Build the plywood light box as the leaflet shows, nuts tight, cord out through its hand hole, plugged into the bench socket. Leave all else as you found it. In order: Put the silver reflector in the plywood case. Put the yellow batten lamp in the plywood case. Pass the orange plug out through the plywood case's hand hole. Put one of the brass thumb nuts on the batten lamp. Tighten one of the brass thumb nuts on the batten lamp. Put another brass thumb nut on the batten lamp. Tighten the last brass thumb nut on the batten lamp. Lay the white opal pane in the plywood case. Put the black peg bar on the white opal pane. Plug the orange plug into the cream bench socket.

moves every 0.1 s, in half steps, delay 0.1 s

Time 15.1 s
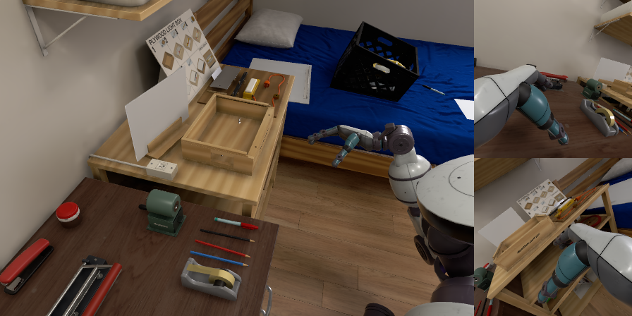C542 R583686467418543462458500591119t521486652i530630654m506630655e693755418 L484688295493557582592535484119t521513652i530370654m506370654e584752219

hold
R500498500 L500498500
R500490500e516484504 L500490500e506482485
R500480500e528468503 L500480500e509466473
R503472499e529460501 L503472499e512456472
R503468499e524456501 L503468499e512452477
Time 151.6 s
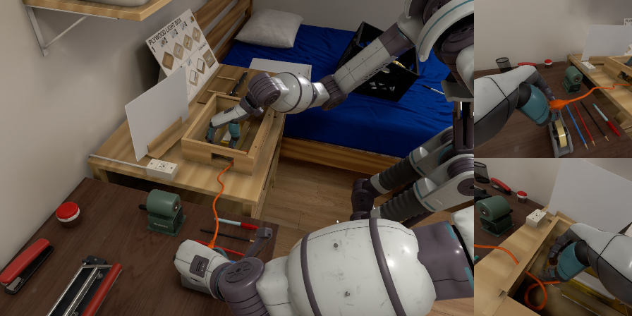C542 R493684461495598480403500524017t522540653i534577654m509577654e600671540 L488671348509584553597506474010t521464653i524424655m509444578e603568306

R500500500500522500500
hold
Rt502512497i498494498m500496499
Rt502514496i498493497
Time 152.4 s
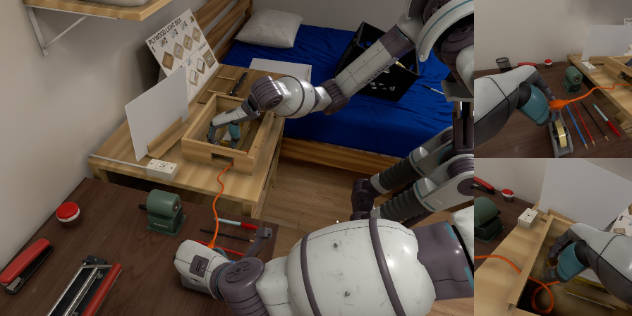C542 R493684461493598480406500534019t521538653i534577654m509578654e601672537 L488671348509584553597506474010t521464653i524424655m509444578e603568306

Ri500501500m500501500
Rt500500499i500501500m500502500
Rt500498500i500503500m500504500
Rt500497500i500504500m500504500
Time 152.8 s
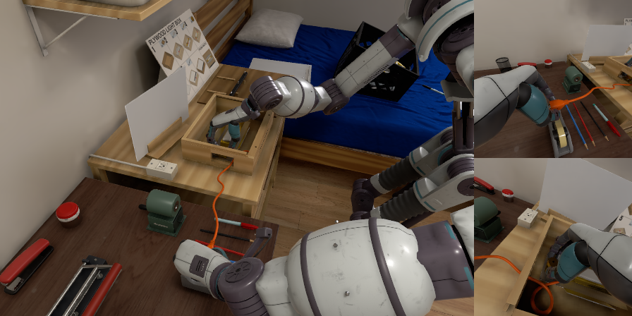C542 R493684461493598480406500534023t521537653i534579655m509580654e601672537 L488671348509584553597506474010t521464653i524424655m509444578e603568306

Rm500502500
Rm500499500
Rm500499500
Rm500500501
Rt500499500
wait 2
Rm500501500
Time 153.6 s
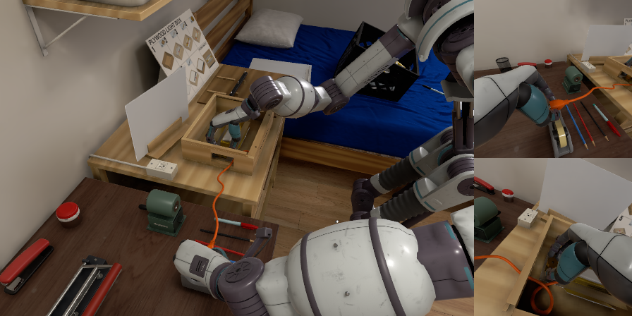C542 R493684461493598480406500534029t521534653i534583655m509582654e601672537 L488671348509584553597506474010t521464653i524424655m509444578e603568306

R500502500
hold
R502502501
R502502501501500498500
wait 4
R480498487504500513500
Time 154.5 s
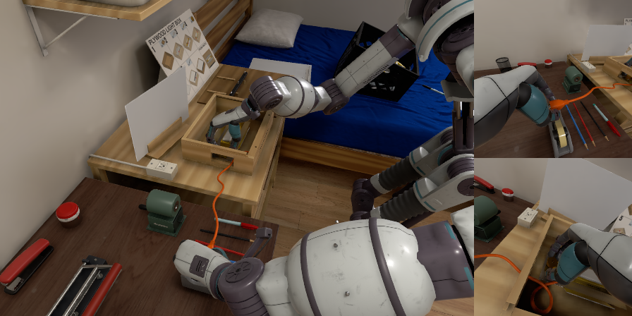C542 R494684461493598481406500534029t521534653i534583655m509583654e601672537 L488671348509584553597506474010t521464653i524424655m509444578e603568306

R460494477508500524500e487492495
R453494487506500519500e481486497
R453496508t501505499e481486502
R465500529t500507499e491490513 Lt503478493
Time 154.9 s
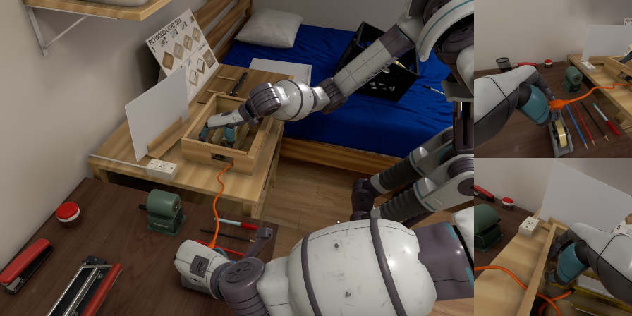C542 R484683458482597485406488533034t524528654i534583655m509583654e597670536 L488671348509584553597506474010t521464653i524424655m509444578e603568306

R482500545t498508499e502498528
R504500549499500502500t494506499e515506537
R528502541t491502500e527512539
R543502517t492497500e530516524
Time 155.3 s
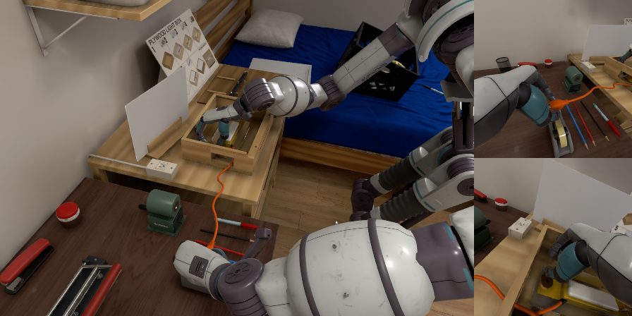C542 R484683467482597484407488534022t523540652i534583655m509583654e599670542 L488671348509584553596506474010t522464653i524424655m509444578e602568306

R546502494t494494501e525516508
R533502470t500495501e513510488
R515500458t502495501e498502474
R492500455t506496501e484494465
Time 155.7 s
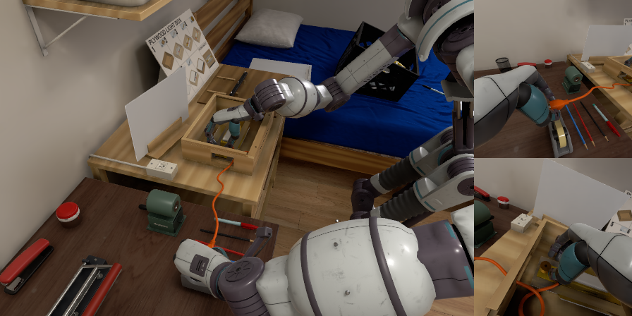C542 R491683463481597484407488534030t514532653i534583655m509583654e603673541 L488671348509584553596506474010t522464653i524424655m509444578e603568306

R473500461t509500500e475490465
R457498483t509504500e472484476
R453500505t506508499e475484492
R465500529t502507499e487490512
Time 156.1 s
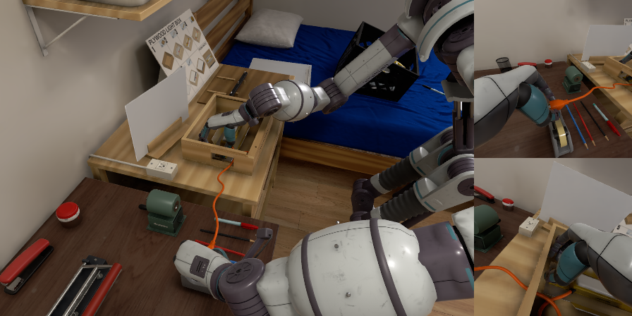C542 R484683458482597484407488533033t525530654i534583655m509583654e597670536 L488671348509584553597506474010t522464653i524424655m509444578e603568306

R483500543t500506499e500496527
R505498547t496505499
R526500541t492501500
R543504517t491497501
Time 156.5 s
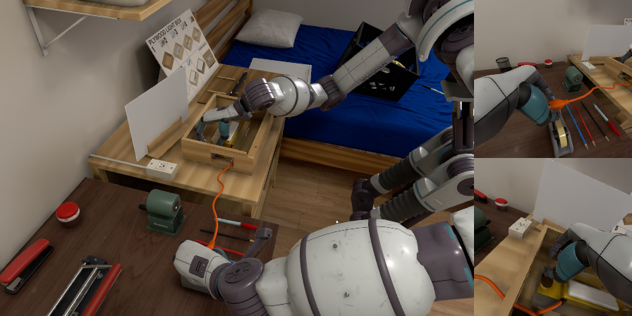C542 R484683467482597484407488534021t527541652i534583655m509583654e599670542 L488671348509584553597506474010t522464653i524424655m509444578e602568306

R546504494t492493501
R533502470t495491502
R516500456t498490502e497502476
R494500454t503491502e482494470
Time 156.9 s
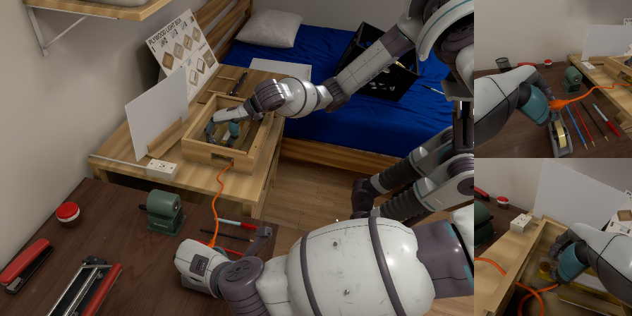C542 R491683463482597484407488534029t513534653i534583655m509583654e603673541 L488671348509584553596506474010t522464653i524424655m509444578e602568306

R474500459t508496501e474488467
R458500481t510502500e472484476
R453498505t508507500
R464500531t506512499
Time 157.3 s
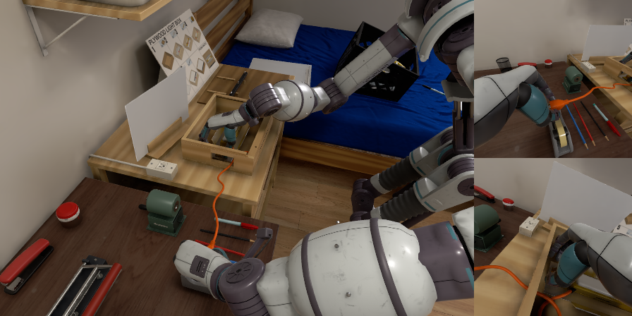C542 R485683459482597484406488533040t522522654i534583655m509583654e598670536 L488671348509584553597506474010t522464653i524424655m509444578e603568306

R480500544t503514498
R503500547t496512498
R526502542t493507499
R541504521t491500500e527514530
